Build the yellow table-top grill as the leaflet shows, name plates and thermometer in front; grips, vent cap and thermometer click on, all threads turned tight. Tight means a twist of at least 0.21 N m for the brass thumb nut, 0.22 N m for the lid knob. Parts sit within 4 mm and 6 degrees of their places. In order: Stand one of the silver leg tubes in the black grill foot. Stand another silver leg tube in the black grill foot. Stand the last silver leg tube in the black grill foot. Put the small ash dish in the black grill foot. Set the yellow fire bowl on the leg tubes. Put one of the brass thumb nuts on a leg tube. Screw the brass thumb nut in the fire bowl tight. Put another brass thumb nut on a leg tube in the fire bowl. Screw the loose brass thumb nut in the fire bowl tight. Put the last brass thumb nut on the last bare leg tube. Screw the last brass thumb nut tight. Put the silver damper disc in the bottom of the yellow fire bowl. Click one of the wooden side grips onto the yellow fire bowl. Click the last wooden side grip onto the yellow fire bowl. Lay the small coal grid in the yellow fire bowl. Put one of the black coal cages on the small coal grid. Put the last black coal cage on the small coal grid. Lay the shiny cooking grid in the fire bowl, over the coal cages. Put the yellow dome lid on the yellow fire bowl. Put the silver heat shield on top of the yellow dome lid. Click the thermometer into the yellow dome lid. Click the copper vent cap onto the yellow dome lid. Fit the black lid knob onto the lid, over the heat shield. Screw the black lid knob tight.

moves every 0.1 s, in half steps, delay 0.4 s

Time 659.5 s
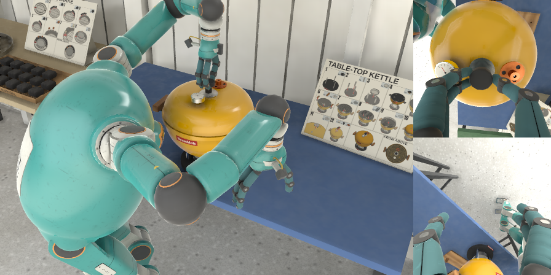C535 R532682454500600500406500466122t500430646i512569646m488569647e485633398 L500665570496600499550503587033t500525645i512475647m488474647e473625637

L498500500496604498500e502504500
L498502500496604500500e502504500
L498502500496604500500e500500500
L498500500496604500500e500500500
L498500500496604500500e498498502
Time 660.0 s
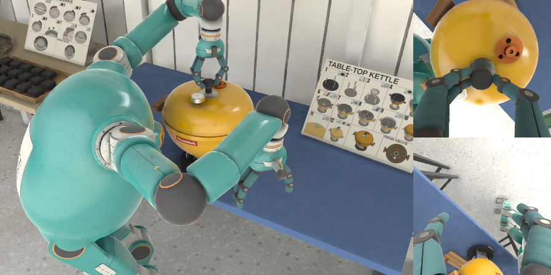C535 R532682454500600500406500466122t500430646i512569646m488569647e485633398 L500665570496600499598504522033t500525645i512475647m488475647e474627637

L498500500496604500500e500502502
L498500500496604498500e498498502
L498502500496604498500
L496502502496604498500e498500502
L496500502496604500500e498498500
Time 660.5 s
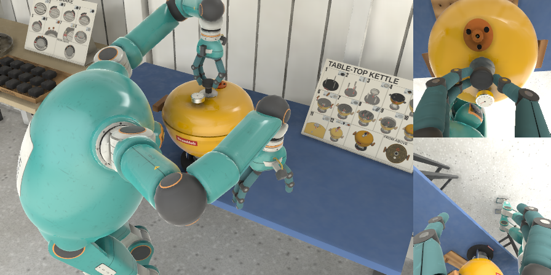C535 R532682454500600500406500466122t500430646i512569646m488569647e485633398 L500665570496600499572502431033t500526646i512476646m488475647e475627637

L496500502496604500500e496496502
L498500500496604500500e500502502
L496500502496604498500e496496502
L496500502496604500500e502504500
L498500502496604500500e500502502
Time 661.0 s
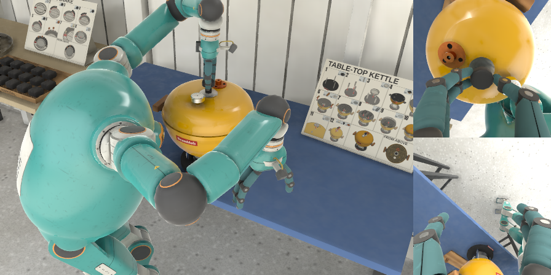C535 R532682454500600500406500466122t500430646i512569646m488569647e485633398 L500665570496600499483498402033t500526646i512476646m488476647e475627637

L498502502496604500500e498502504
L498500504496604500500t500484495i500511498m500510497e498502504
L498500504496604500500e498502504
L498502504496604500500e496498504
L500502504496604500500e498500502
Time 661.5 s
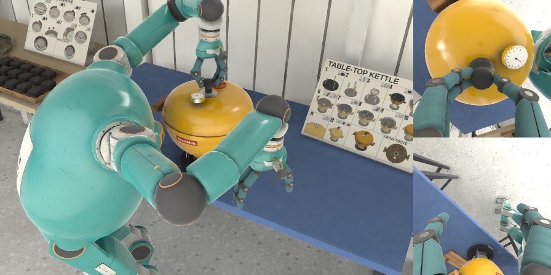C535 R532681454500600500406500466122t500430646i512569646m488569647e485633398 L500665570496600499409496460033t500526646i512476646m488476647e475628637

L500502504496604500500
L500502504498596500500
L502500502498560500500e508512497
Li500513496m500512497
hold
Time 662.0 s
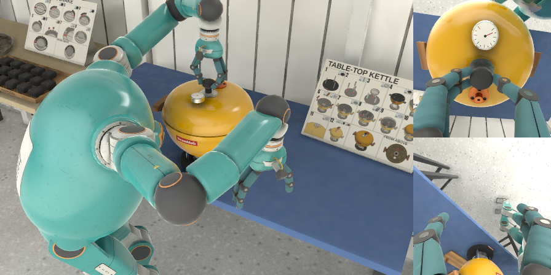C535 R532682454500600500406500466122t500430646i512569646m488569647e485633398 L500665570496600499416498554033t500525646i512476647m488475646e474627637

L500502502502500500500
hold
L500500502500498500500t500489496i500510497m500509497
L500502502500492502500t500496499i500503499m500503499
L500502502502478502500t500501500i500499500m500499500
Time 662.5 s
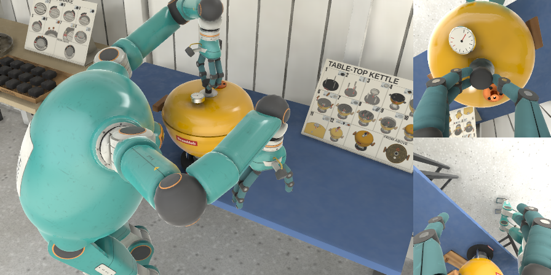C535 R532681454500600500406500466122t500430646i512569646m488569647e485634398 L500665570496600499449499586033t500525646i512475647m488475647e476630637

L500500500502442500500t500502500i500498500m500498500
L500500500504408500500t500504500i500497500m500497500e486476503
L500500500504392502500t500504500i500496500m500496500
L500500498504390502500t500504500i500496500m500496500
L500502498504388502500i500498500m500499500e484474500
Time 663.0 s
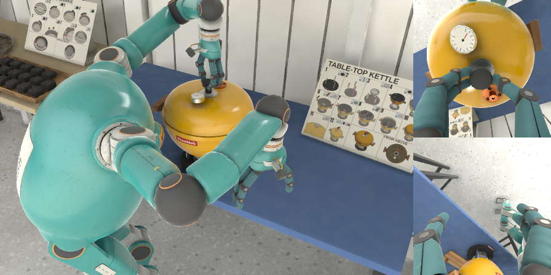C535 R532681454500600500406500466122t500430646i512569646m488569647e485634398 L500665570496600499443498582035t500526646i512474647m488473646e476630637

L500500498504388500500
L498500500504388500500
L500500500504390502500e484474496
L500500498504390502500
L500500498504388500500
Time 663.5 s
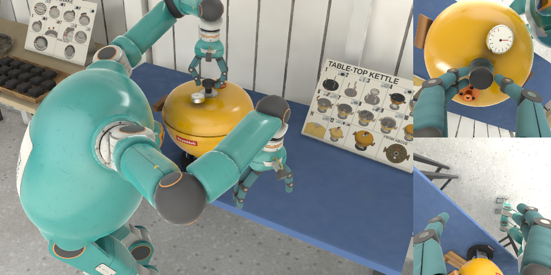C535 R532682454500600500406500466122t500430646i512569646m488569647e485633398 L500665570496600499400496499045t500531646i512469647m488469646e472623637

L500500500504388500500e484474494
L502498500504390502500
L502498500504390502500
L502502500506388503500e484476494
L500500500506388501500
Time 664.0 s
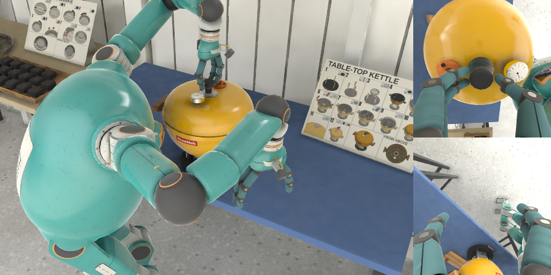C535 R532682454500600500406500466122t500430646i512569646m488569647e485633398 L500665570496600499452497412045t500531646i512469647m488469646e468617636

L500498500504390500500
L500500500504390500500e485476492
L502502502504388502500
L502500502504388502500
L502500500504388500500e494492495
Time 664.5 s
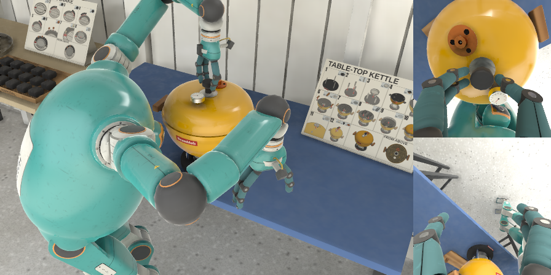C535 R532682454500600500406500466122t500430646i512569646m488569647e485633398 L500665570496600499552502415045t500531646i512469647m488469646e464610634

L500500500506390501500e498498498
L498500502504390502500
L500498502504388502500e500502502
L500498502504390500500
L500502502506390503500e502502502
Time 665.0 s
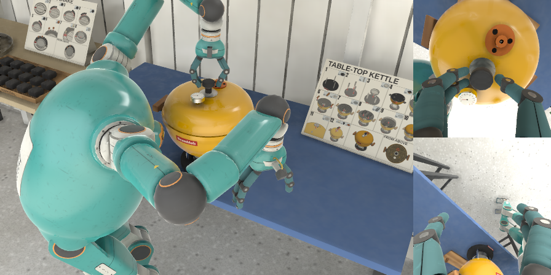C535 R532682454500600500406500466122t500430646i512569646m488569647e485633398 L500665570496600499600504493045t500531646i512469647m488469646e461606633

L498500500504388502500
L500500500504388500500
L498500500504396500500
L498500500504436502500
L500500500502478502500
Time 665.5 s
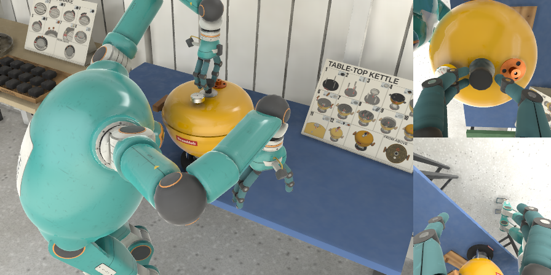C535 R532681454500600500406500466122t500430646i512569646m488569647e485633398 L500665571496600499547503588045t500531646i512469647m488469646e461605633

L500500500500496500500
L500500500
L500500500
Lt500495500i500505500m500504500
L500500500500502500500i500506500m500505500
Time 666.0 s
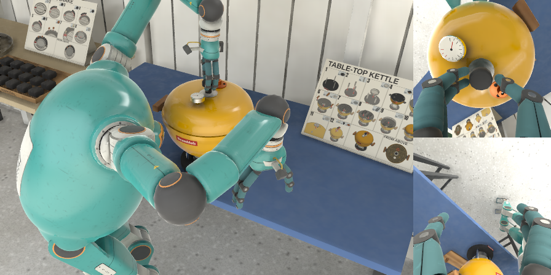C535 R532682454500600500406500466122t500430646i512569646m488569647e485633398 L500665571495600499478500597045t500531646i512469647m488469646e459602631

L500500500500504500500t500494500i500506500m500505500
L500500500500508500500t500494500i500506500m500505500
L500500500500512500500t500499499i500502499m500501500
L500500500498518500500t500494498i500506498m500504499
L500500502498532500500t500488496i500510497m500508498
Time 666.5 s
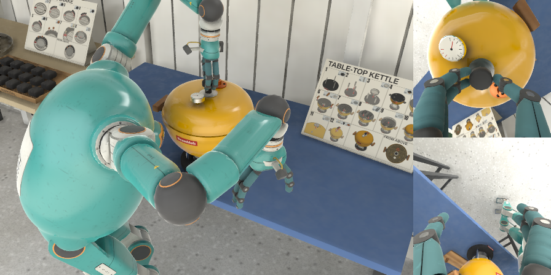C535 R532682454500600500406500466122t500430646i512569646m488569647e485633398 L500665571496600499478500598037t500527646i512473647m488473647e459603631

L500500502498564500500t500484495i500512497m500511497
L502500500496592498500
L502500498496604498500i500513496m500512496
L500500498496608500500e514518505
L500500498496610500500m500512497
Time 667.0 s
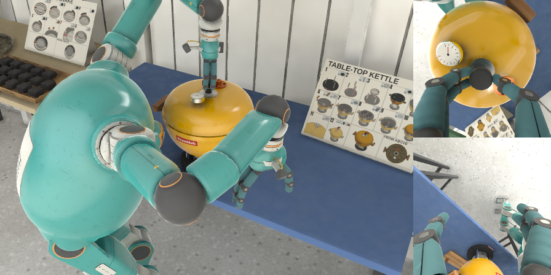C535 R532681454500600500406500466122t500430646i512569646m488569647e485633398 L500665571496600499500501600034t500525645i512475647m488474647e460604632

L500500498496610500500
L500500498494608499500
L498500498494608499500e512518505
L498500498496608500500
L498500498496608500500
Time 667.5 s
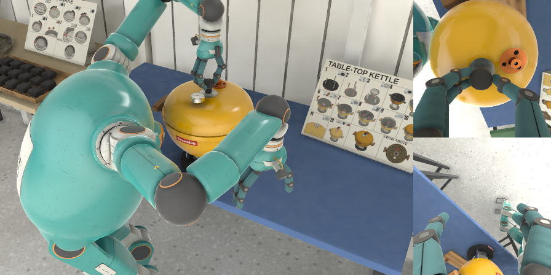C535 R532682454500600500406500466122t500430646i512569646m488569647e485633398 L500665570496600500584504554033t500525645i512475647m488474646e463610634

L498500500496608500500
L496500500496608500500e514520501
L496500500496608500500
L498500500496608500500
L498500500496608500500e512522505
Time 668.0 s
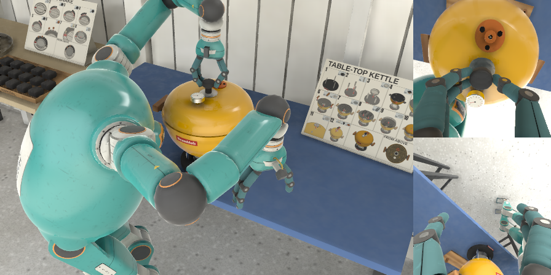C535 R532682454500600500406500466122t500430646i512569646m488569647e485633398 L500665570496600499590503456033t500525645i512475646m488475647e468616636

L496500500496608500500
L496500502496608500500
L498500502494608499500t500484495i500511498e510522503
L498500502494610499500
L496500502496608498500e506512501
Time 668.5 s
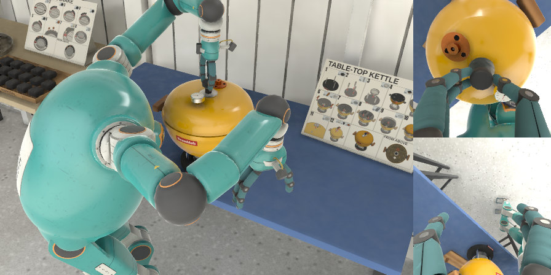C535 R532682454500600500406500466122t500430646i512569646m488569647e485633398 L500665570496600499510500400033t500525645i512476646m488475647e472622637

L498500502496608500500e502504500
L498500504496608500500e498500502
L498500504496608500500e500504502
L498500504496608500500e500504502
L500500504496608500500e500502500
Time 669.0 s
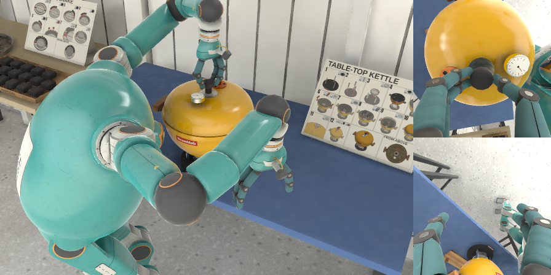C535 R532681454500600500406500466122t500430646i512569646m488569647e485633398 L500665570497600499420497440033t500526646i512476647m488475646e475627637

L500500504496610500500
L500500504496608500500e515522495
L502500502498600500500
L502500502500562500500
L500500502500522500500
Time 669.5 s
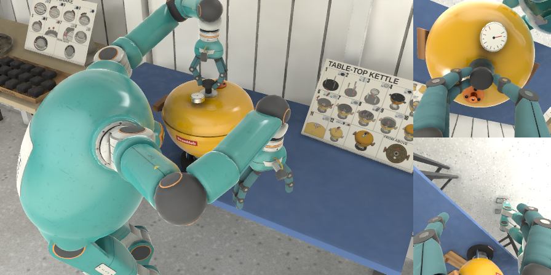C535 R532682454500600500406500466122t500430646i512569646m488569647e485633398 L500665570497600499407497537033t500525646i512475647m488475646e474628637

hold
hold
L500500502502492502500t500492498i500506499m500506499
L500500502502478502500t500501500i500501500m500501500
L500500500502442502500t500502500i500499500m500499500e487482505
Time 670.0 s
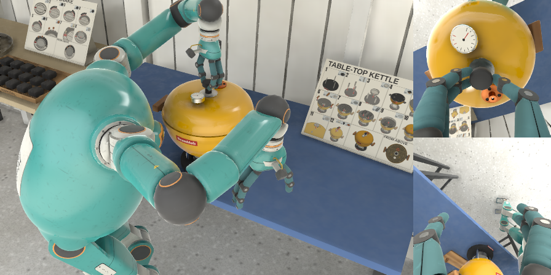C535 R532682454500600500406500466122t500430646i512569646m488569647e485633398 L500665570496600499443499582033t500525646i512475647m488475647e477633637

L500500500504408500500t500503500i500497500m500498500
L500500500506392501500t500503500i500496500m500496500
L500500500504390502500t500504500i500495500m500495500e482470502
L500500500504390502500i500497500m500498500
L500500498504390500500
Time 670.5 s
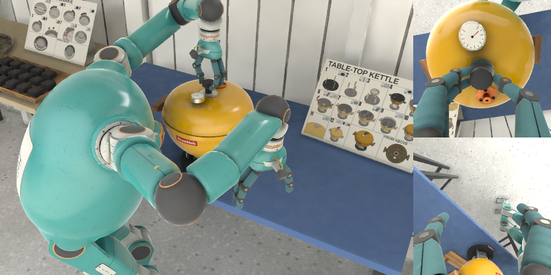C535 R532682454500600500406500466122t500430646i512569646m488569647e485633398 L500665570496600499421497562037t500527646i512474647m488473647e476631637

L500500498504390500500e486476499
L500500498504392502500
L500500498504392502500i500501500e482472500
L500500500504390500500
L500498500504390500500
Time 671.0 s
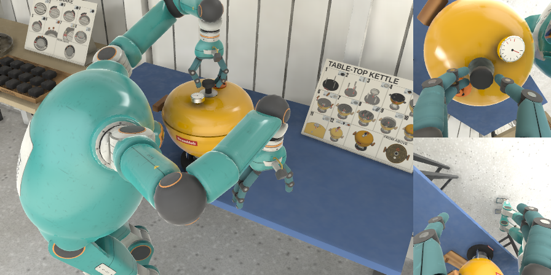C535 R532681454500600500406500466122t500430646i512569646m488569647e485633398 L500665570496600499407496463045t500531646i512469647m488469647e473624637

L500500500504390500500i500500499e486478495
L502500500504390502500
L502500498504392502500e486476495
L502500500504392500500
L500500500506390501500
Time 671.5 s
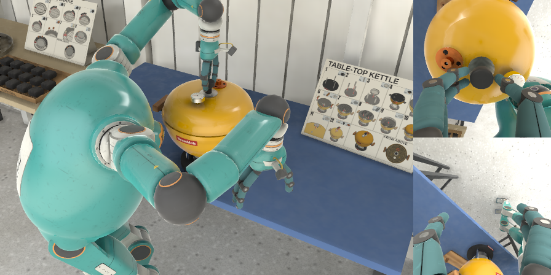C535 R532682454500600500406500466122t500430646i512569646m488569647e485633398 L500665570496600499484498401045t500531646i512470647m488469647e468617636

L500500502504390502500e485478492
L502500500504390500500
L500500500504390500500
L500500502504392502500e485476490
L500500502504392502500e489484493
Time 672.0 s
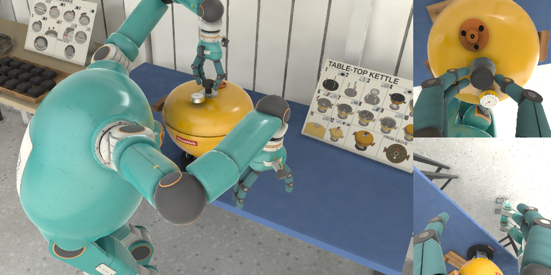C535 R532682454500600500406500466122t500430646i512569646m488569647e485633398 L500665570496600499577503436045t500531646i512469646m488469647e465611635

L500498502506390501500
L500500502506390501500e502504502
L500498500504390500500
L500502502504390502500e502502502
L498500500504390502500
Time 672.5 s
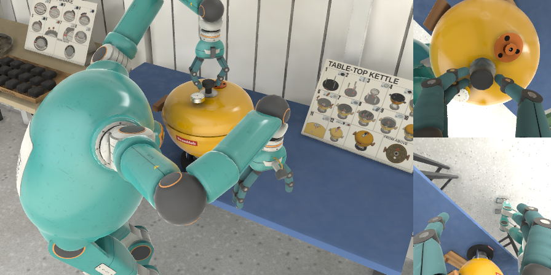C535 R532682454500600500406500466122t500430646i512569646m488569647e485633398 L500665570496600499594504533045t500531646i512469646m488469647e461606633

L498500500504392500500
L498500500504398500500
L500500500502436500500
L500500500500478500500
hold
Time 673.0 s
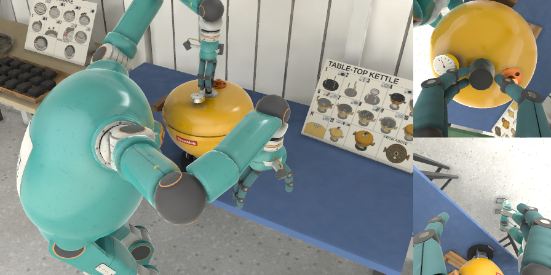C535 R532681454500600500406500466122t500430646i512569646m488569647e485633398 L500665571496600499519502598045t500531646i512469646m488469647e461605633

hold
L500500500500502500500t500495500i500504500m500505500
L500500500500504500500t500494500i500505500m500506500
L500500500500508500500t500494500m500506500
L500500500500510500500t500494500i500505500m500501500
L500500500500518500500t500499499i500505500
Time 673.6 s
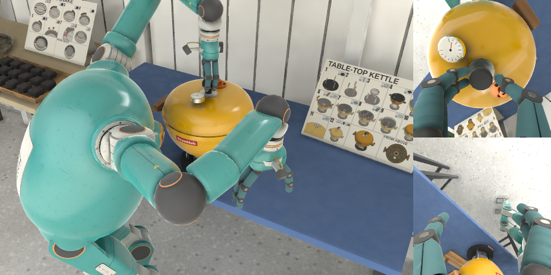C535 R532682454500600500406500466122t500430646i512569646m488569647e485633398 L500665571496600499480500598045t500531646i512469646m488469647e459603632

L500500500498534500500t500496499i500502500m500504499
L502500500498564500500t500490497i500506499m500509498
L502500500496592500500t500487496i500507498m500510497
L502500500496604500500e511518507
L500500500496606498500i500508497m500510497
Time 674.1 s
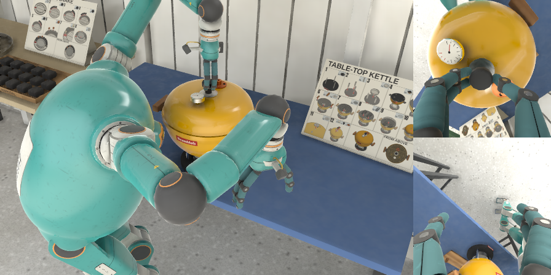C535 R532681454500600500406500466122t500430646i512569646m488569647e485633398 L500665571496600499489500599036t500526646i512474647m488473647e459603632

L500500498496608498500
L500500498496608500500t500488497
L498500498496608500500t500487496i500509498m500511497e514518505
L498500498496608500500t500486496i500510498m500512497
L498500498496608500500t500485495i500511497m500513496
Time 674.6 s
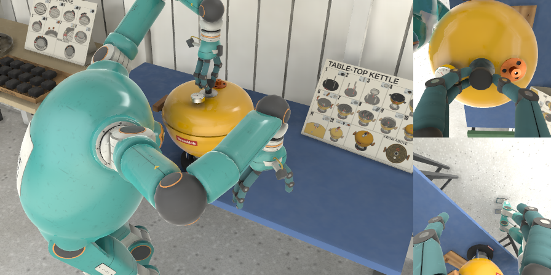C535 R532682454500600500406500466122t500430646i512569646m488569647e485633398 L500665571496600499565503576034t500525645i512475647m488474647e462608634

L498500500494608499500t500484495e512522505
L498500500494608499500
L496500500496608500500
L496500500496608498500
L496500500496608498500e512518501
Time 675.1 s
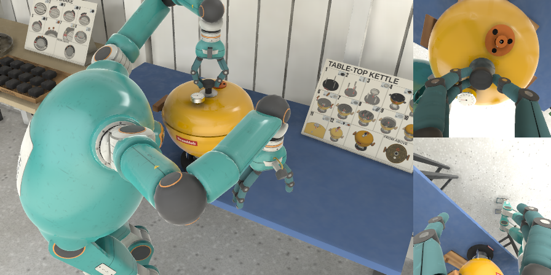C535 R532682454500600500406500466122t500430646i512569646m488569647e485633398 L500665570496600500599504484033t500525645i512475646m488475647e467614636

L496500500496608500500
L498500500496608500500
L498500502496608500500e514524501
L496500502496608500500
L496500502496608500500
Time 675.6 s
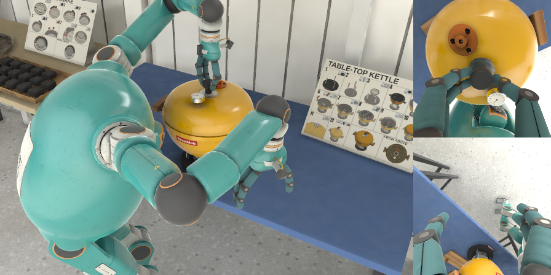C535 R532681454500600500406500466122t500430646i512569646m488569647e485633398 L500666570496600499538500408033t500525646i512475646m488475646e470620637

L498500502496608500500e510518501
L498500502496608498500e498500502
L498500504496608500500e496498504
L498498504496608500500e500504502
L498500504496608500500e500504502
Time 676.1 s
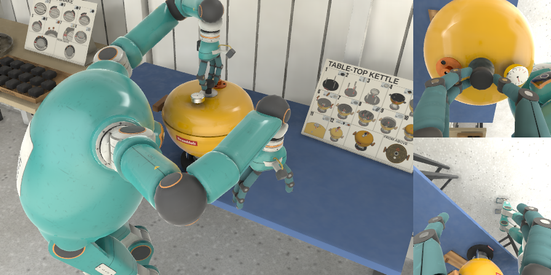C535 R532682454500600500406500466122t500430646i512569646m488569647e485633398 L500666570496600499441497419033t500526646i512476646m488475646e475627637

L500500504496608500500e498500502
L500498504496608500500e504506498
L500500502496608500500
L502500502496600500500e514524497
L502500502498562500500
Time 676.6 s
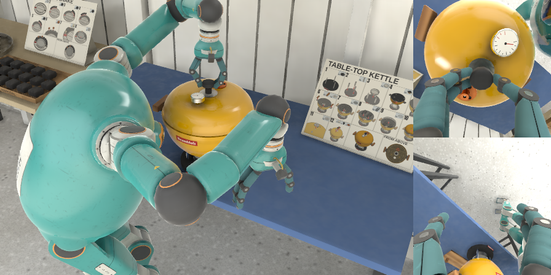C535 R532682454500600500406500466122t500430646i512569646m488569647e485633398 L500666570497600499400497508033t500525646i512475646m488475646e475628637

L500500502500522500500
hold
hold
L500498500500492500500t500488496i500508498m500509498
L500498500502478500500t500496499i500503500m500503500
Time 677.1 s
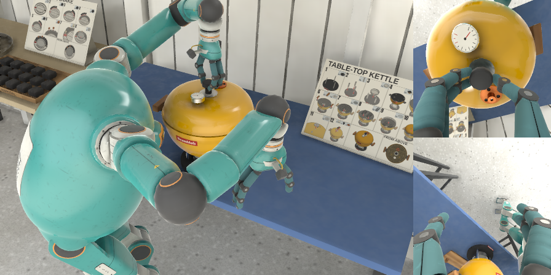C535 R532682454500600500406500466122t500430646i512569646m488569647e485633398 L500666570496600499442499582033t500525646i512475646m488475646e477632637

L500500500502444500500t500501500i500499500m500499500
L500500500504408502500t500502500i500498500m500498500e483474504
L500500500504392502500t500503500i500497500m500497500
L500500500504390502500t500504500i500496500m500496500
L498500500504390502500m500498500e482470500
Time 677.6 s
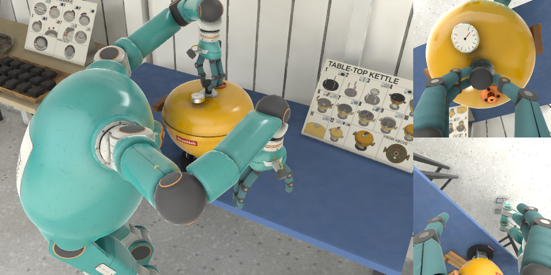C535 R532682454500600500406500466122t500430646i512569646m488569647e485633398 L500666570496600499438498578034t500525646i512475646m488474647e477632637

L500500500504390500500t500503500i500499500
L500500498504392500500
L500500498504392502500e488478497
L500498498504390502500
L500498498504390500500i500499500e484474496
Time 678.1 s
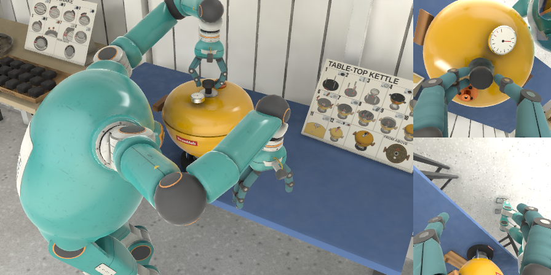C535 R532681454500600500406500466122t500430646i512569646m488569647e485633398 L500666570495600499400495494043t500530646i512470647m488470647e473625637

L500500500504390500500
L502500500504390500500
L502500500504390502500e487476493
L502500500504390502500
L500500500504390500500
